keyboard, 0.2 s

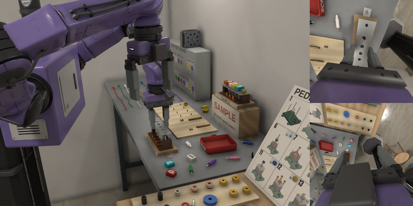R -21 232 722, 1 100 0, -77 0 -64, 94. L -11 461 1026, 0 100 0, -96 0 -28, 40. Base. Camera 545, -2 35 94, 100 6 0

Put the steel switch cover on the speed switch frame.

L> f7 x10
